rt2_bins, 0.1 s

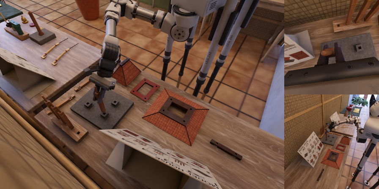R 800 -13 184, 57 14 -81, 24 -97 0, 17. Base. Camera 953 447 776, -43 -45 -78, -73 68 0

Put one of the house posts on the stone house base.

0 128 128 127 128 128 128 254 128 128 128
